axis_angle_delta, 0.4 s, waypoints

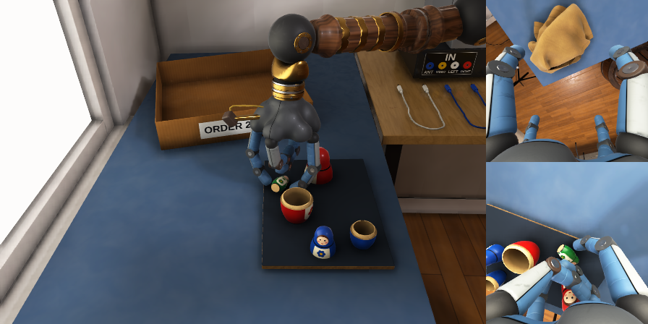R 576 -482 32, 13 14 -98, -68 -71 -19, 0, tips 0 35 115, 30 0 179, 0 -6 140, -30 0 180. L 714 401 254, 0 0 -100, 0 -100 0, 195, tips 0 110 179, 110 0 179, 0 -110 179, -110 0 179. Camera 780 144 571, -16 -79 -59, -97 25 -6

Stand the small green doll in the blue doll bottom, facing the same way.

right position: -0.1 -0.2 -0.2; rotation: 0.71 -0.70 -0.02 20.0; thumb: 0.0 -0.2 0.3; index: 0.0 0.0 0.0; middle: 0.0 -0.3 -0.5; ring: 0.1 0.0 -0.1
left position: 0.0 0.1 -0.1
